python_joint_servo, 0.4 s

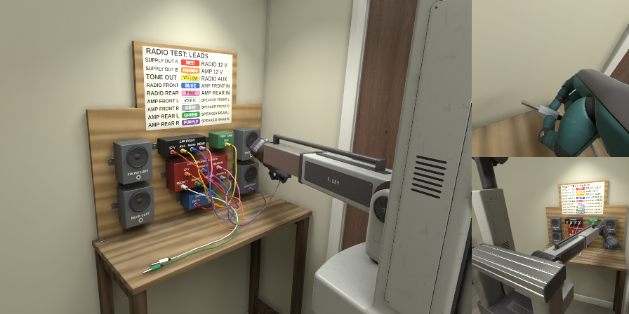R joints 8 88 228 -43 -82 129, 788 -239 979, 43 -22 -88, -53 -84 -5, 0, tips 17 36 104, 19 58 103, 7 32 71, -8 28 65, -17 31 56. Torso joints 679. Base. Camera -273 644 1419, 83 -50 -24, -51 -86 2
arm.servo_j([0.133, 1.533, 0.228, -0.750, -1.435, 2.251])
arm.gripper.move(0.000)
arm.move_thumb(0.017, 0.036, 0.104)
arm.move_index(0.019, 0.058, 0.103)
arm.move_middle(0.007, 0.032, 0.071)
arm.move_ring(-0.008, 0.028, 0.065)
arm.move_little(-0.017, 0.031, 0.056)
torso.move(0.679)
base.move(0.000, 0.000, 0.000)

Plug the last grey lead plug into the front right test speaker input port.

arm.servo_j([0.141, 1.594, 0.189, -0.716, -1.273, 1.987])
arm.move_thumb(0.020, 0.050, 0.095)
arm.move_index(0.022, 0.045, 0.095)
arm.move_ring(-0.008, 0.028, 0.064)
arm.move_little(-0.017, 0.031, 0.057)
